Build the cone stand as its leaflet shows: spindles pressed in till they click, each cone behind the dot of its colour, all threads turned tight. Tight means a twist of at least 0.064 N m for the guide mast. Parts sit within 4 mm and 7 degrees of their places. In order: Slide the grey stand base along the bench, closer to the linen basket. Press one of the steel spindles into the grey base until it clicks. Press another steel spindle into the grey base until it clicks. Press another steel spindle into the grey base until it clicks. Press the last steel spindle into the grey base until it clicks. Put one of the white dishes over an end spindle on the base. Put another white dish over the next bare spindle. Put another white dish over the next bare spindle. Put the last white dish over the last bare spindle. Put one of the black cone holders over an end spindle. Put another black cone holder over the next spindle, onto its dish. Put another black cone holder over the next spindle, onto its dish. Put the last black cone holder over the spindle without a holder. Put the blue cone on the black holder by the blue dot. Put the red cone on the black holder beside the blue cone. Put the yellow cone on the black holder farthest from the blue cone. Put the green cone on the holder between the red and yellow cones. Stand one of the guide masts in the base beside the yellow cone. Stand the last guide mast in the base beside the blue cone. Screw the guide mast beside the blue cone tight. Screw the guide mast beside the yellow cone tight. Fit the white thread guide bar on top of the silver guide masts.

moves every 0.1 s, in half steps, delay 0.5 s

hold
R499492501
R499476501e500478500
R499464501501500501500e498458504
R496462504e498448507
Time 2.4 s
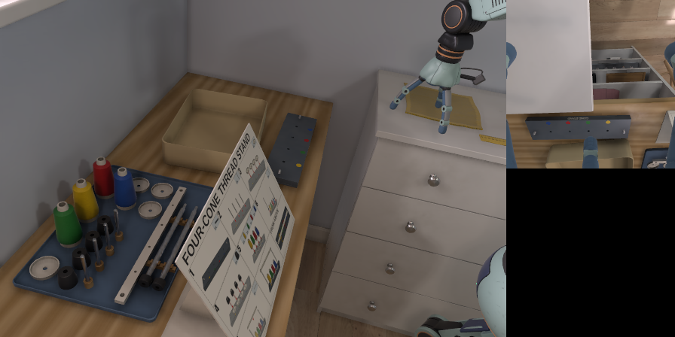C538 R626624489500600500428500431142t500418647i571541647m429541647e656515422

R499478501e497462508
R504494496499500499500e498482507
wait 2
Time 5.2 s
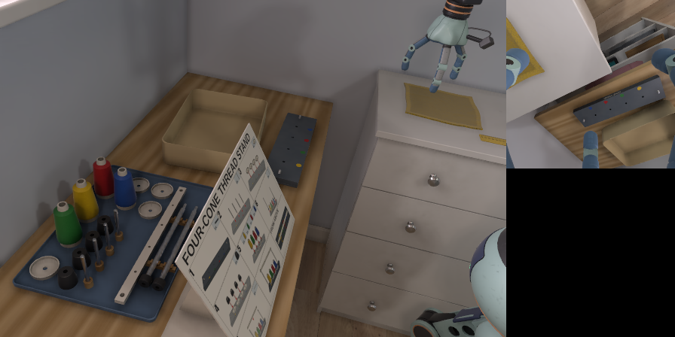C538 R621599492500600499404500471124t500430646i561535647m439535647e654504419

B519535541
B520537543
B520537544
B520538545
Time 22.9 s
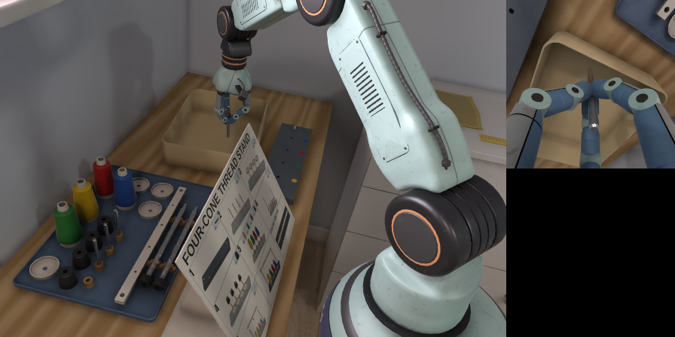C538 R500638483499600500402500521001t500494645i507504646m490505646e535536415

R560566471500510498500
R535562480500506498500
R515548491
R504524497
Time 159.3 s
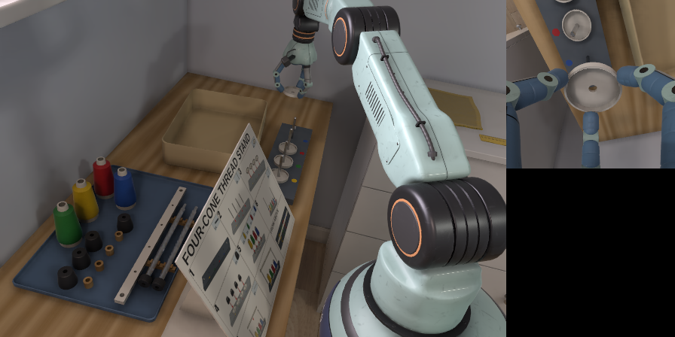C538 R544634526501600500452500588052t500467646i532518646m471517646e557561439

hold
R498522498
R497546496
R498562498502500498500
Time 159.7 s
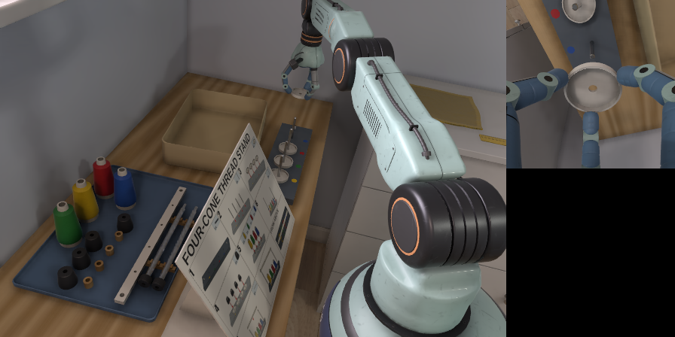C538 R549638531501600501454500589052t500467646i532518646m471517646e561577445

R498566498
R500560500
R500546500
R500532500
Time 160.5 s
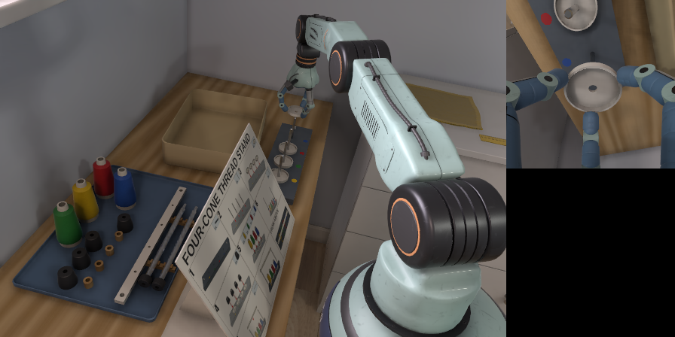C538 R549654531502600502454500589052t500467646i532518646m471517646e560578445

R500500500
hold
hold
R500520500
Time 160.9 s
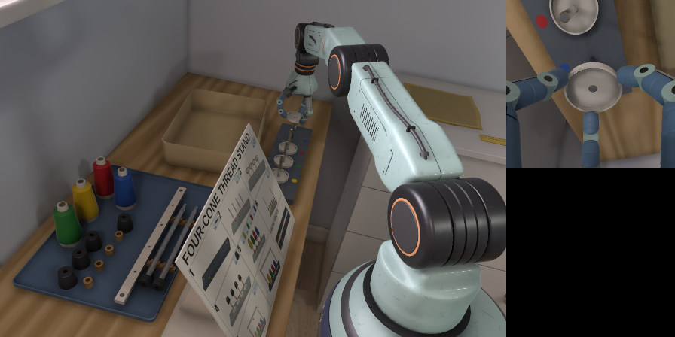C538 R549658531502600502454499589052t500467646i532518646m471517646e560581445

R500540500
R500554500
R500558502
R500554500
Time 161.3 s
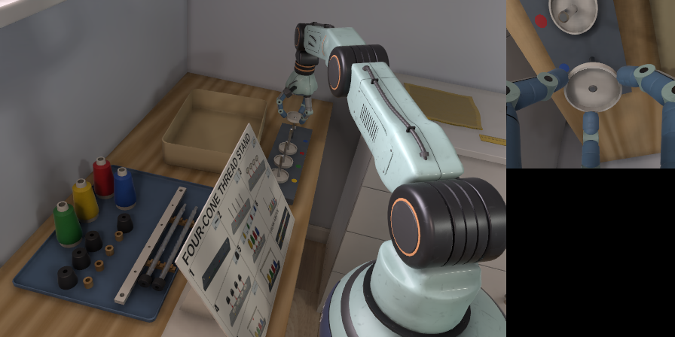C538 R549659531502600502454499589052t500467646i532518646m471517646e560581445

R500542500
R500530502
R500524500t500506499i491496498m508495498
R500512500t500502499i497499499m503498499
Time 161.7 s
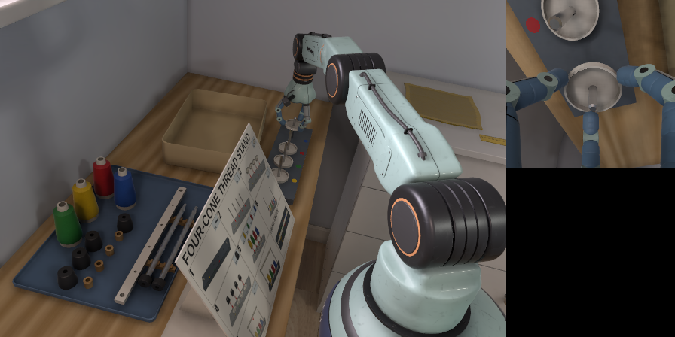C538 R549667531502600502454500589052t500467646i532518646m471517646e560585446

Rt500499500i501500500m499501500
R500500500t500497500i503501500m497502500
Rt500497500i503501500
Ri502501500
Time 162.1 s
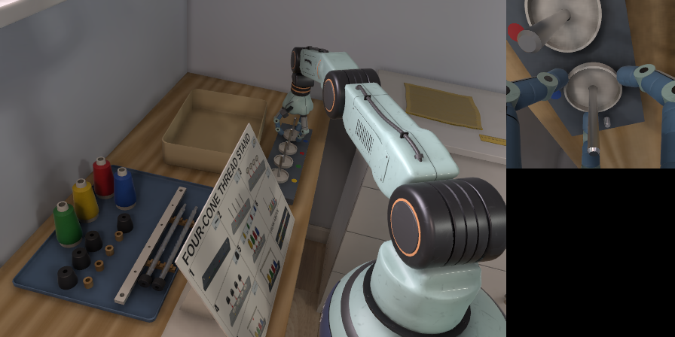C538 R549676531502600502454500589052t500467646i532518646m471517646e560594446

Rt500497500i499500500
Rm499500500
Ri499500500
hold
hold
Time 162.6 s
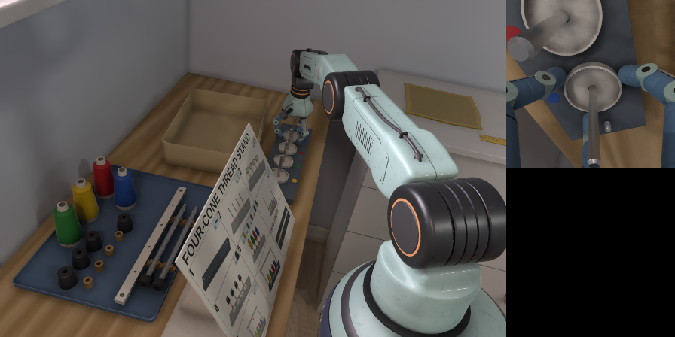C538 R549677531502600502454499589059t500464646i535519646m468519646e560595446

R500480500t500510500i490495500m509495500
R500456500t500503500i497498500m504498500
R500430500t500503500i497498500
R498414498t500504500i496498500m504498500
R481418485t500504500i496498500
R462434470t500504500
R439452454500498498500
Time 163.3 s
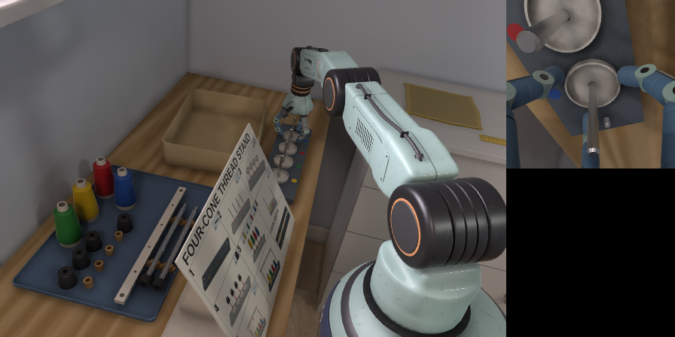C538 R549674531502600502454499589053t500466646i530518646m470517646e560593446

R420468439498494498500t500505499i494496498m506497498
R410482431498494500500t500501500i498499500m502499500
R410492429498494500500t500504499i494496498m506496498
R410500429498494500500t500499501i502501501m498501501
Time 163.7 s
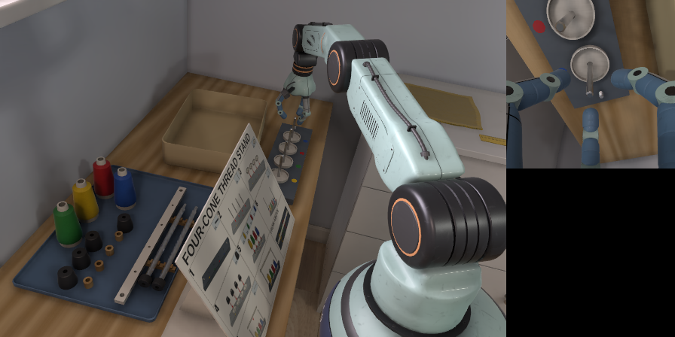C538 R546657529502600502454499589044t500470646i526515646m474515646e559578445

R412504428498496500500i502501501
R414504426498496500500
R413504424498494502500
R414506426
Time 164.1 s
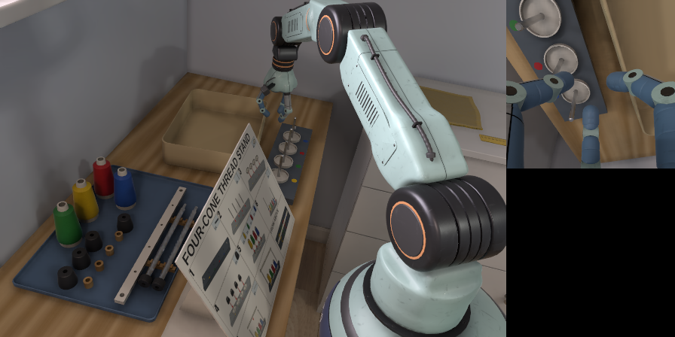C538 R528651515503600502451499587036t500473646i523513646m478513646e550560437

R413506424498496500500
R415506422498494500500
R417504421498494502500
R419506421498494502500
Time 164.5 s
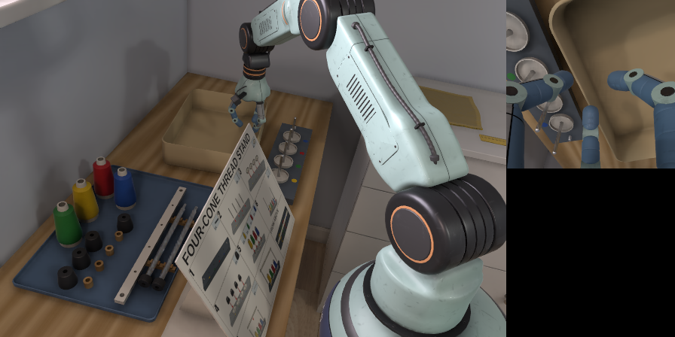C538 R509652499503600502447500585038t500472647i524514646m477513646e539550428

R419506419498494500500
R420506417498494500500
R422506416498494502500
R424506416498494502500
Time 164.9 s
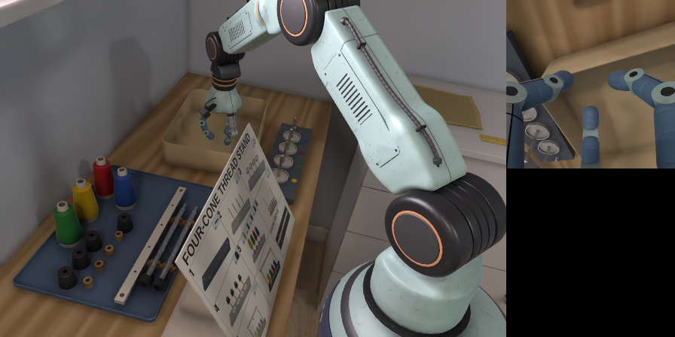C538 R491653482502600501444500583039t500472647i524514646m476514646e530546420

R424506416498492500500
R426506416498490500500
R428508413498490500500
R430512413498490502500
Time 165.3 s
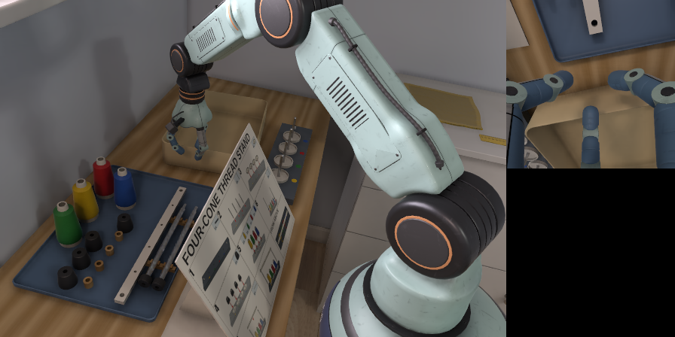C538 R473654464502600501441500580039t500472647i524514646m476514646e521544411

R432520413498490502500
R444534423500492500500
R454546437500492500500
R471546461
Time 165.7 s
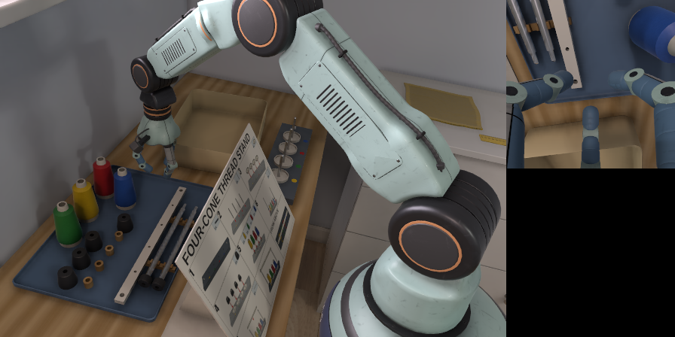C538 R457656445502600500436501576039t500472647i524514646m476514646e512544402

R487540482
R497522496
R500506500
hold
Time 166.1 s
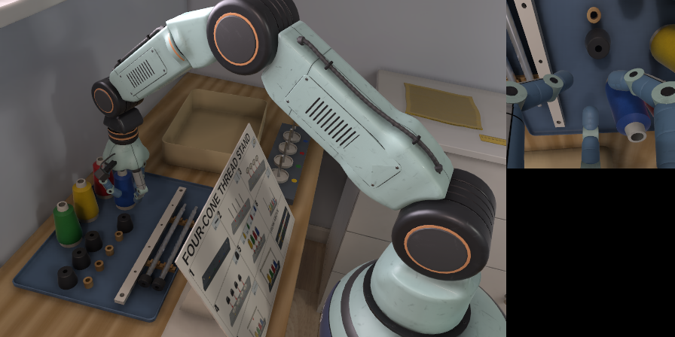C538 R443662427502600500430501572039t500472647i524514646m476514646e504547393

hold
R500514500
R500530502
R500536502
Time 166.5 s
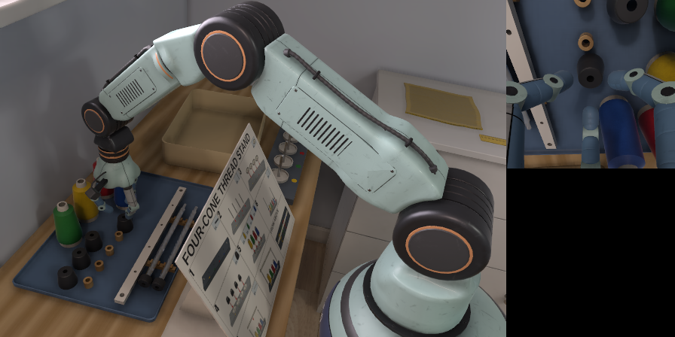C538 R440668424501600500429501571039t500472647i524514646m476514646e500553391

R500532500
R502530500
R500522500
R500512500
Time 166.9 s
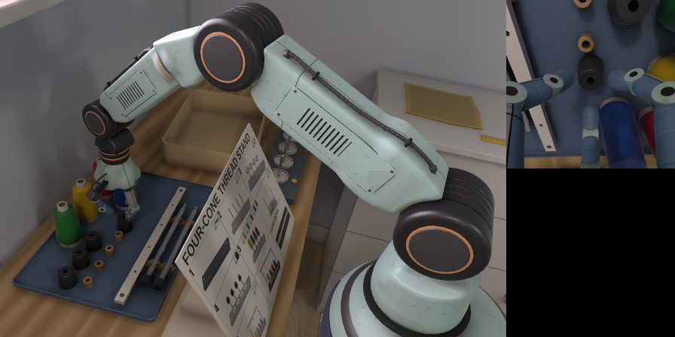C538 R440671424501600500429501571039t500472647i524514646m476514646e500553392

hold
hold
R500500500t500506500i496498500m504498500
hold
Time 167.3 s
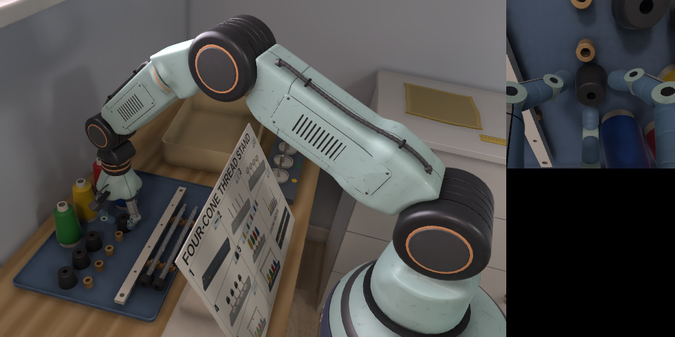C538 R440678424501600500429501571039t500472647i524514646m476514646e498558393

Rt500506500i496498500m504498500
Rt500506500i496497500m504498500
Rt500501500i496497500m500499500
Rt500504498i496498498m504497498
Rt500507496i491495495m509494495
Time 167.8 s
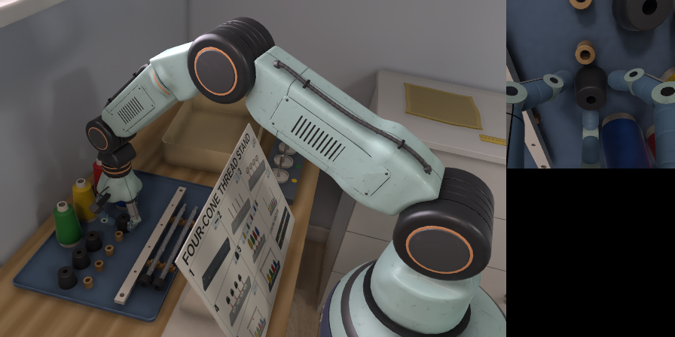C538 R440678424501600500429501571038t500473647i524514647m477513646e498559393

Rt500509496i491495495m511494495
Rm510495496
hold
Rm510494496
Ri491494496
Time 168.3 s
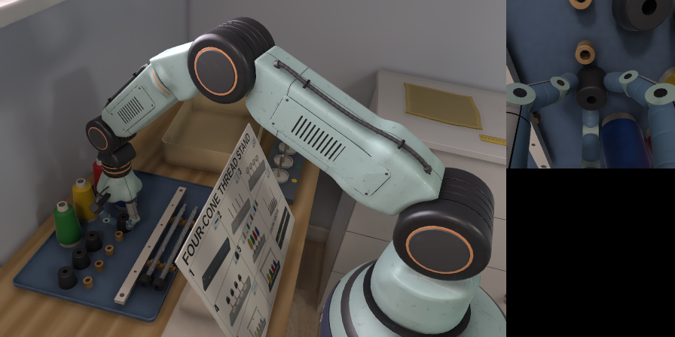C538 R440678424501600500429501571030t500478647i520512647m479512647e498559393

Ri490494496
R500496500t500509496
R502478502i489494495m511493495
R506458509500502500500
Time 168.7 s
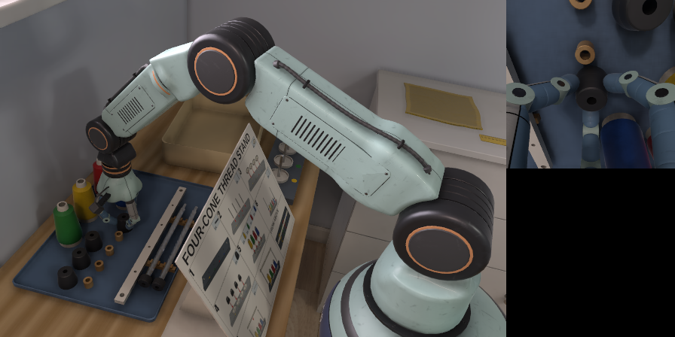C538 R440679424501600500429501571028t500479646i519511646m481512646e498559393

R521438529500506500500
R540428552500512500500
R553432570500516500500t500509496i488493494m512493494
R563444578500518500500t500510496m513492494
R570452583500518498500i487493494
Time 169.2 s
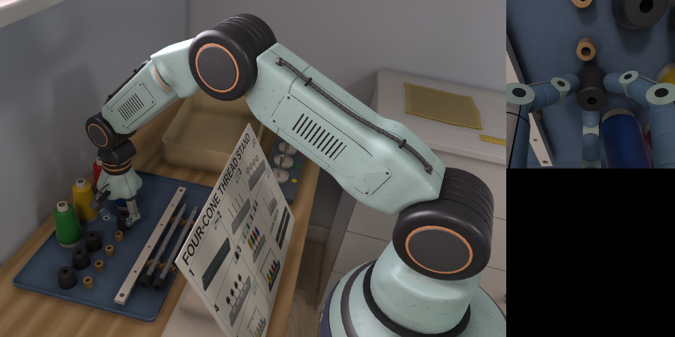C538 R441675424501600500430501571027t500479646i519511646m481512646e498558393

R574458584500518498500
R578466584500520500500
R580470583500520500500
R581472579500520498500
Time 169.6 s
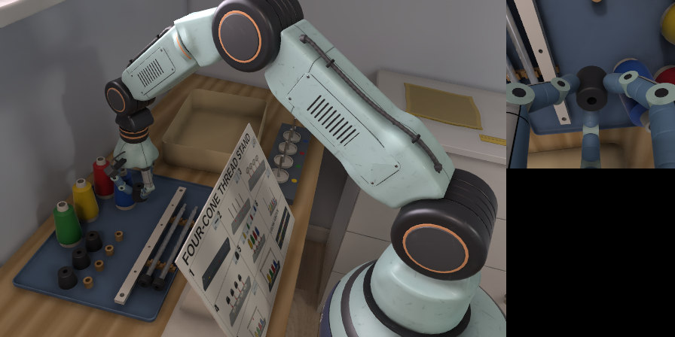C538 R450661436500600500437500577027t500479646i519511646m481511646e506548396

R585474576500520498500
R590476571502520500500
R595478566502520500500
R600476561500522498500
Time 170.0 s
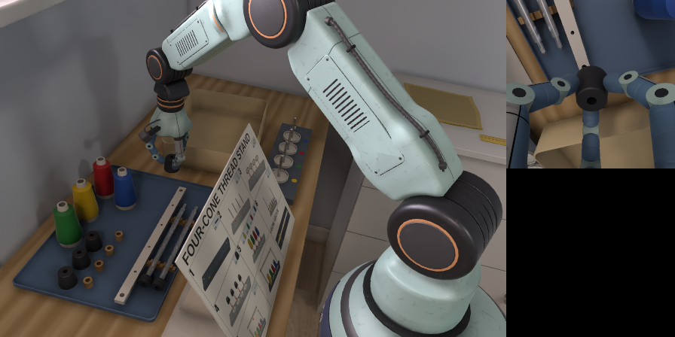C538 R467652455500600499449501586027t500479646i519511646m481511646e516541404

R603476553500522498500
R605474542500520500500
R609474531500520500500
R613476517502522498500
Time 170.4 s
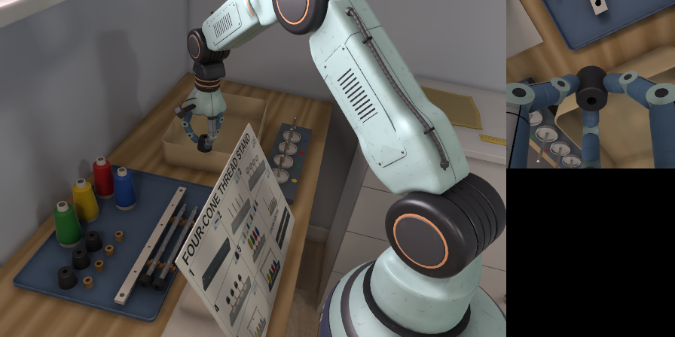C538 R486647471500600499462501593027t500479646i519511646m481511646e526538411

R610480503502520498500
R604498490500518498500
R586518483500516498500
R554532484500510498500
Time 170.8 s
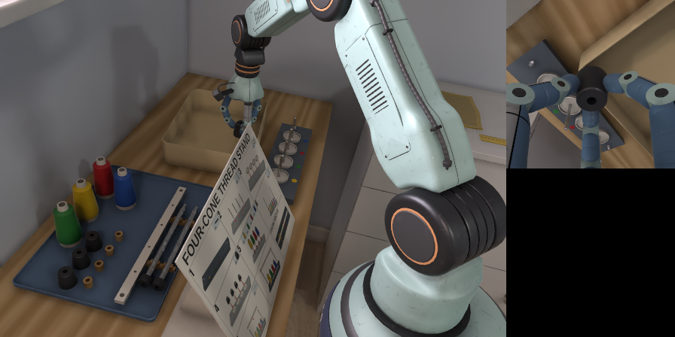C538 R508641482500600499478501598027t500479646i519511646m481511646e538534415

R525536490
R508524497
R502508500
hold
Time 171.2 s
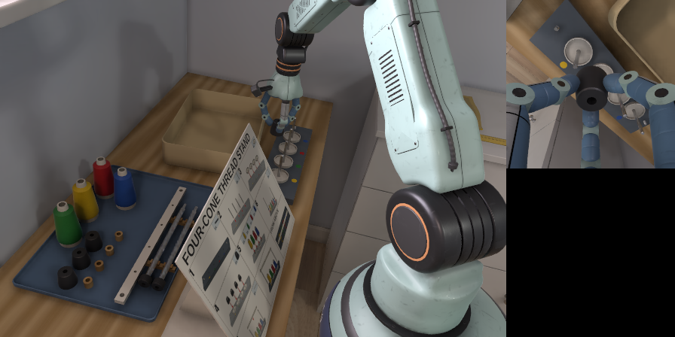C538 R532639482500600499493501600027t500479646i519511646m481511646e549527414

hold
R491514494
R484528489
R488534492502502498500
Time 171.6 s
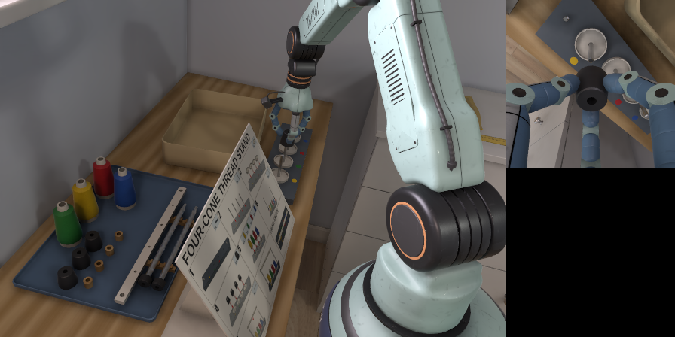C538 R537645480501600499496501600027t500479646i519511646m481511646e552527415

R495534497
R498528500
R500522500
R500512500
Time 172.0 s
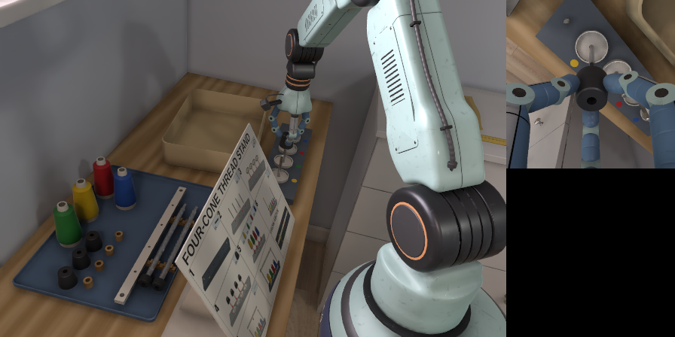C538 R536647479501600499495501600027t500479646i519511646m481511646e551528415

hold
hold
R500520500
R500540500
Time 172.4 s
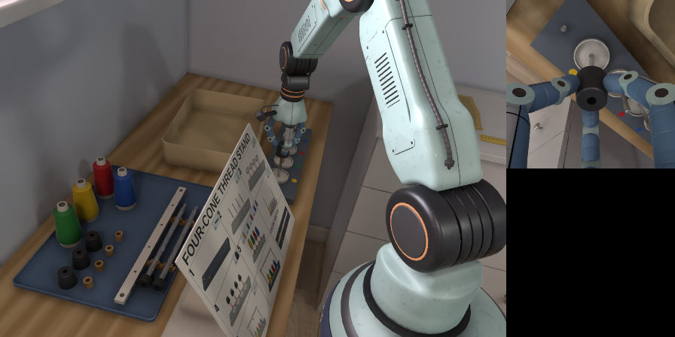C538 R535654478502600500496500600027t500479646i519511646m481511646e549531418

R500552500
R500554500
R500550500
R500540500
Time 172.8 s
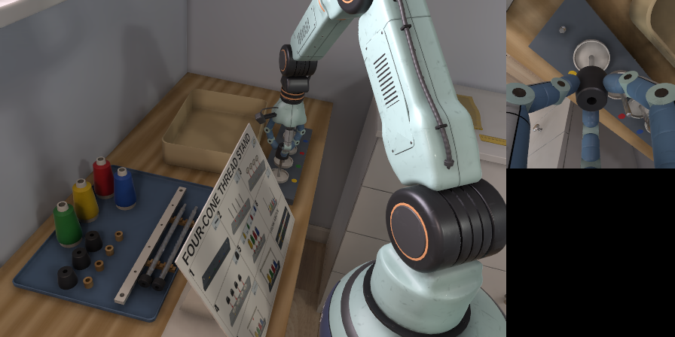C538 R535655478502600500496500600027t500479646i519511646m481511646e549531418

R500530500
R500522500t500508497i490494496m510494495
Rt500503499i497498499m504498499
Rt500499500i501501500m499501500
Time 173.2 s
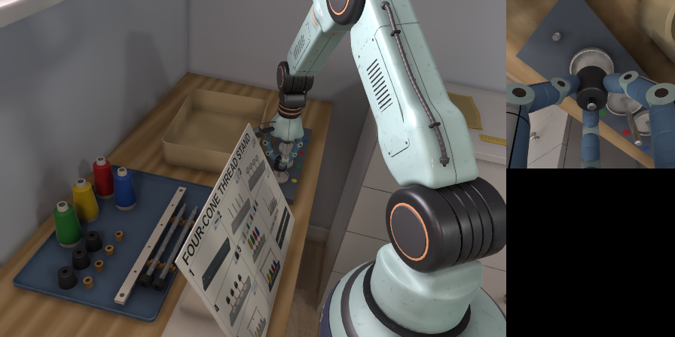C538 R535667478502600500496500600027t500479646i519511646m481511646e547537423

R502500500t500497500i503502500m497502500
Rt500495500i504503500m496502500
Rt500492500i506503500m494503500
Rt500494500i504502500m496502500
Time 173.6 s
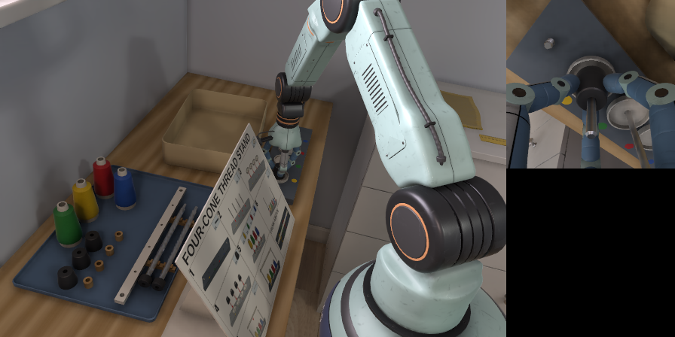C538 R535673479502600500496500600027t500479646i519511646m481511646e547542426

Rm498501500
hold
hold
R500478500
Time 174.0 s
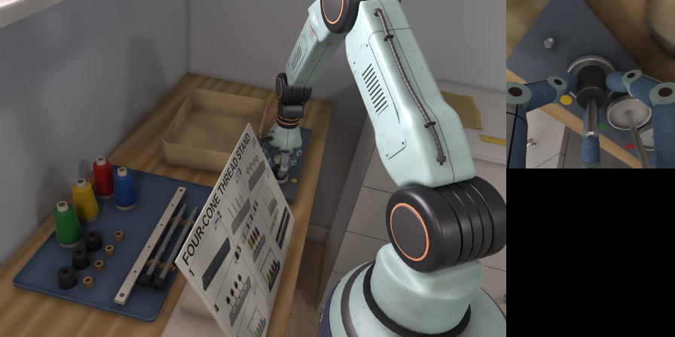C538 R535673479502600500496500600035t500475647i523514646m478513646e547542426

R500452500
R498424500t500504499i495497499m505497499
R496408501t500501500i501500500m500499500
R481412509t500504499i495497499m505497499
R461432519t500499501i501500501m499500501
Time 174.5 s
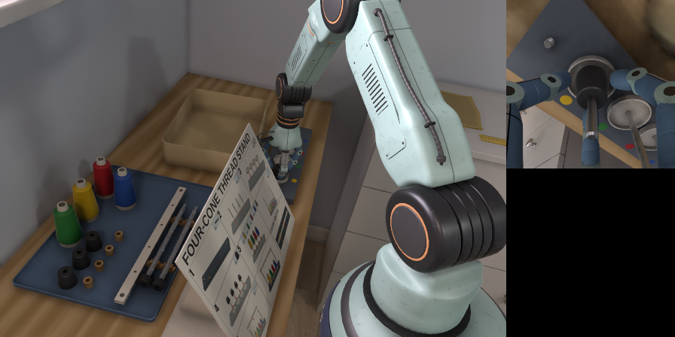C538 R535673479502600500496500600043t500470646i526515646m475515646e547542426

R427460525500498500500
R403488523500496500500
R387508506498494500500m499501500
R386518486498494500500
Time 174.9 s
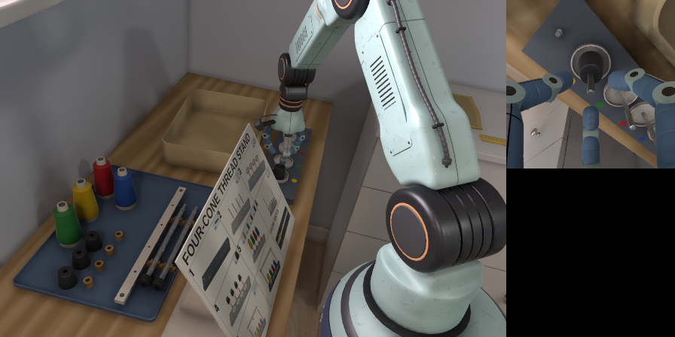C538 R535657479501600500496500600038t500473646i524514646m477514646e549533419

R388522465500494502500
R394520452
R400518439500498502500
R405516432
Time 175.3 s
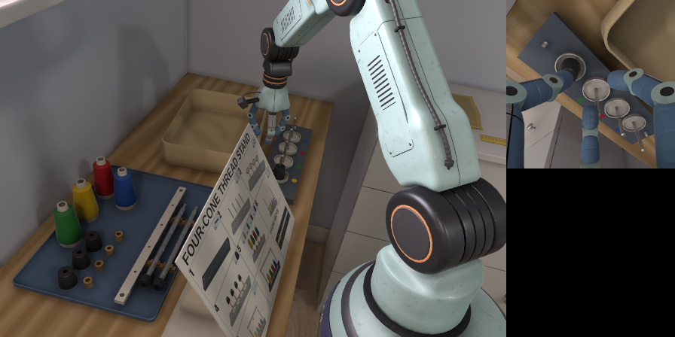C538 R520648483502600500495500600039t500472647i524514647m476513647e543533418

R409516423
R412516418
R416514415
R419512413
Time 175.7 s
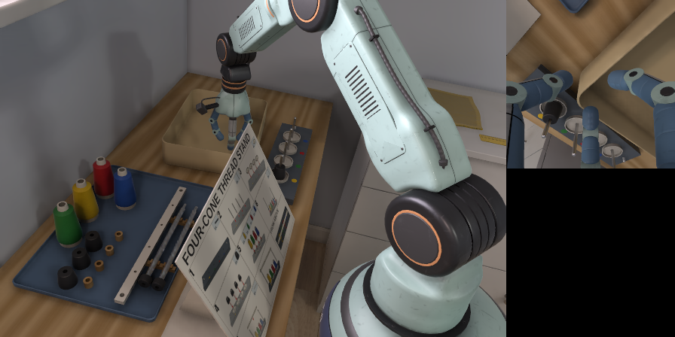C538 R496652476502600500491500600040t500472647i524514647m476514647e531539416

R423512410
R427512407
R429510407
R428510405
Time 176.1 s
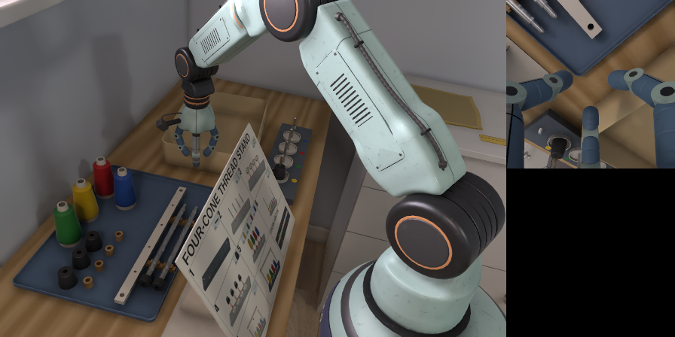C538 R476655460502600500491500600040t500472647i524514647m476514647e521541408

R430510405
R432512400498498502500
R435510400498496502500
R435508400498496500500
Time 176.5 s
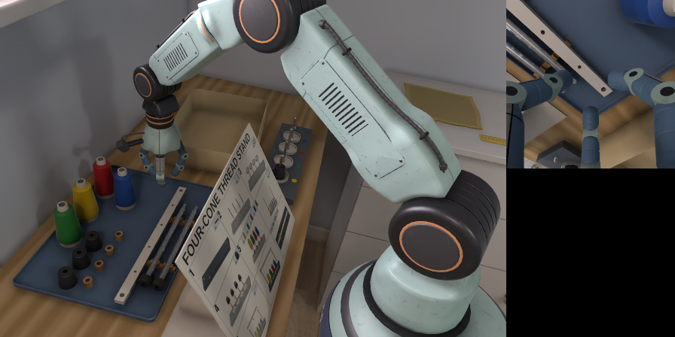C538 R459658440502600500491500600040t500472647i524514647m476514647e512542398

R438510401500496500500
R437512399500494500500
R442516405498494502500
R451522417498494502500
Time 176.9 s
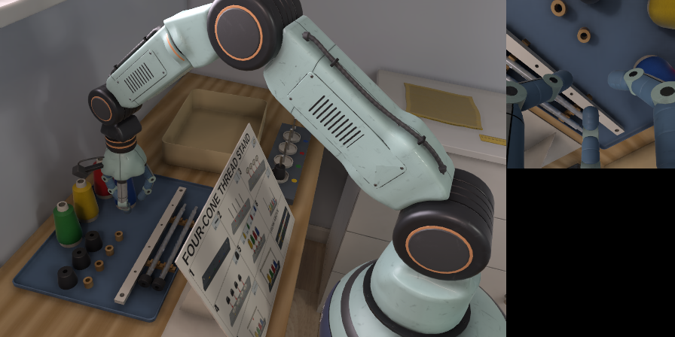C538 R443661419501600500490500600040t500472647i524514647m476514647e504544388

R465526441
R480526465500498500500
R491516485
hold
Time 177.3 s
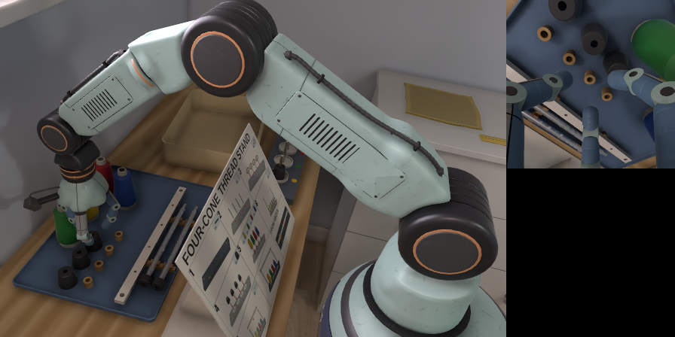C538 R430663397502600501486500599040t500472647i524514647m476514647e496549377

R500500500
hold
R500502500
R500514500
